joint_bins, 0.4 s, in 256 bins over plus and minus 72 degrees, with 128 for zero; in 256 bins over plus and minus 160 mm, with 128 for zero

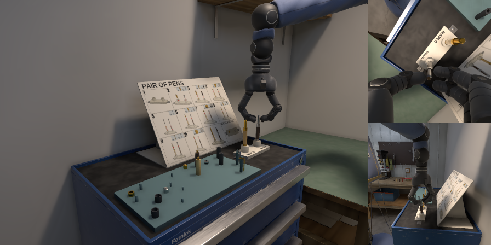R joints 117 62 -125 119 -75 5 118, 630 -430 109, 0 0 -100, 90 44 0, 13, tips 0 -19 158, 15 17 160, -15 17 160. Torso joints 819. Base. Camera 304 400 312, 62 -75 -23, -77 -63 -2

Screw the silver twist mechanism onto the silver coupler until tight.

130 126 124 128 131 129 55 22 128 128 128 128 128 128 128 128 128 129 128 128 128
